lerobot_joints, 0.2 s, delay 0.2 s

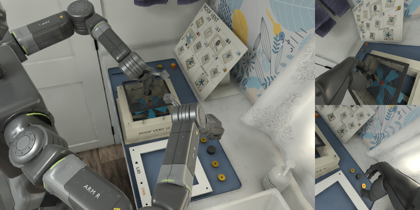R joints 113 77 -112 117 68 -60 47, 454 -351 150, 0 0 -100, 100 -1 0, 38, tips 15 20 124, 24 73 125, 6 73 125, -10 41 66, -21 39 60. L joints 99 0 -97 92 68 -105 125, 448 -48 140, 0 0 -100, -81 -59 0, 9, tips 15 -35 124, 24 -59 125, 6 -60 125, -10 -42 56, -22 -42 51. Torso joints 348. Base. Camera 38 -630 822, 42 53 -74, 80 -61 2
{"right_j1.pos": 112.7, "right_j2.pos": 77.0, "right_j3.pos": -111.6, "right_j4.pos": 117.2, "right_j5.pos": 68.0, "right_j6.pos": -60.3, "right_j7.pos": 47.3, "right_grip.pos": 39, "right_thumb_x.pos": 15.2, "right_thumb_y.pos": 20.5, "right_thumb_z.pos": 124.2, "right_index_x.pos": 23.6, "right_index_y.pos": 73.4, "right_index_z.pos": 125.5, "right_middle_x.pos": 6.3, "right_middle_y.pos": 72.9, "right_middle_z.pos": 125.2, "right_ring_x.pos": -10.0, "right_ring_y.pos": 40.5, "right_ring_z.pos": 66.5, "right_little_x.pos": -21.1, "right_little_y.pos": 38.9, "right_little_z.pos": 59.8, "left_j1.pos": 98.8, "left_j2.pos": 0.3, "left_j3.pos": -97.4, "left_j4.pos": 92.1, "left_j5.pos": 68.3, "left_j6.pos": -104.7, "left_j7.pos": 124.9, "left_grip.pos": 10, "left_thumb_x.pos": 15.2, "left_thumb_y.pos": -35.1, "left_thumb_z.pos": 124.2, "left_index_x.pos": 23.5, "left_index_y.pos": -58.7, "left_index_z.pos": 125.3, "left_middle_x.pos": 5.7, "left_middle_y.pos": -59.9, "left_middle_z.pos": 125.0, "left_ring_x.pos": -10.5, "left_ring_y.pos": -42.5, "left_ring_z.pos": 55.9, "left_little_x.pos": -22.0, "left_little_y.pos": -41.9, "left_little_z.pos": 50.9, "t1.pos": 348.0, "forward.pos": 0.0, "left.pos": 0.0, "turn_left.pos": 0.0}

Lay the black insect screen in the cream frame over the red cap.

{"right_j1.pos": 112.8, "right_j2.pos": 76.9, "right_j3.pos": -111.5, "right_j4.pos": 117.2, "right_j5.pos": 68.2, "right_j6.pos": -60.5, "right_j7.pos": 47.3, "right_grip.pos": 40, "right_thumb_x.pos": 15.2, "right_thumb_y.pos": 21.1, "right_thumb_z.pos": 124.2, "right_index_x.pos": 23.4, "right_index_y.pos": 73.6, "right_index_z.pos": 125.5, "right_middle_x.pos": 6.3, "right_middle_y.pos": 72.7, "right_middle_z.pos": 125.3, "right_ring_x.pos": -10.1, "right_ring_y.pos": 40.6, "right_ring_z.pos": 66.5, "right_little_x.pos": -21.6, "right_little_y.pos": 38.8, "right_little_z.pos": 59.8, "left_j1.pos": 97.5, "left_j2.pos": -2.4, "left_j3.pos": -96.3, "left_j4.pos": 90.4, "left_j5.pos": 67.3, "left_j6.pos": -105.5, "left_j7.pos": 125.4, "left_grip.pos": 0, "left_thumb_x.pos": 16.2, "left_thumb_y.pos": -47.6, "left_thumb_z.pos": 120.2, "left_index_x.pos": 22.9, "left_index_y.pos": -52.6, "left_index_z.pos": 123.1, "left_middle_x.pos": 5.6, "left_middle_y.pos": -53.6, "left_middle_z.pos": 122.2, "left_ring_x.pos": -10.7, "left_ring_y.pos": -42.7, "left_ring_z.pos": 55.6, "left_little_x.pos": -21.4, "left_little_y.pos": -41.2, "left_little_z.pos": 51.1, "t1.pos": 346.9, "forward.pos": 0.0, "left.pos": 0.1, "turn_left.pos": 0.0}
